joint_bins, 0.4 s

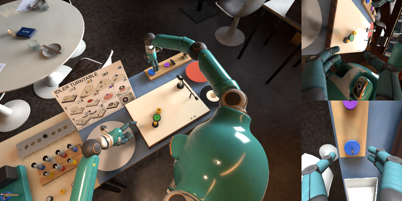R joints 90 62 -84 50 -78 81 33, 595 -426 95, -2 0 -100, -89 45 2, 79, tips 0 -49 146, 12 47 147, -12 48 147. L joints 78 73 -55 116 -53 57 -48, 390 64 247, -13 -75 -64, -11 -64 76, 58, tips 0 39 146, 12 -37 147, -12 -37 147. Torso joints 464. Base. Camera 115 251 1063, 30 -40 -87, -84 -54 -4

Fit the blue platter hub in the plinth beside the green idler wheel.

122 120 128 122 127 121 128 140 128 133 128 128 124 128 128 124 128 128 128 128 128 128 128 128 118 128 128 128 128 128 128 128 128 128 128 128 128 128
